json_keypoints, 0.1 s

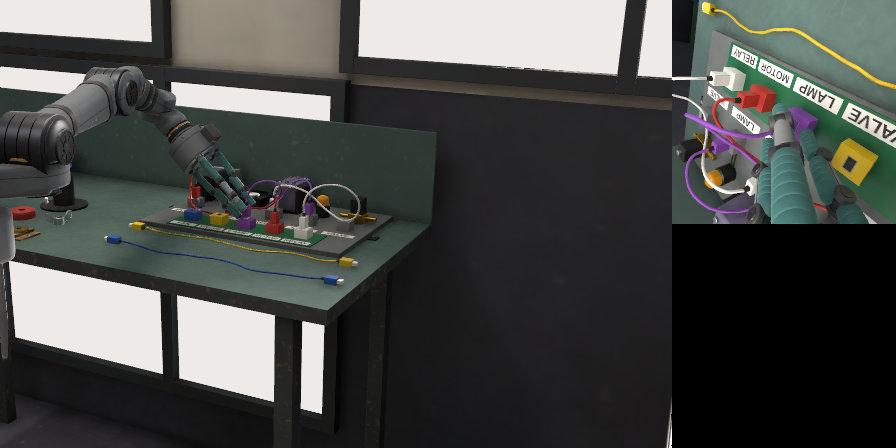R 678 -207 64, 1 -73 -68, -87 34 -37, 32. Base. Camera -859 -1101 555, 88 38 -29, 41 -91 3
{"arm": {"points": [677.2, -119.3, 145.8, 700.3, -215.4, 73.1, 655.6, -198.1, 54.2]}, "base": [0.0, 0.0, 0.000]}

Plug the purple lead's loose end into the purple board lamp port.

{"arm": {"points": [669.4, -123.2, 148.4, 700.6, -214.6, 72.8, 654.4, -200.8, 54.5]}}
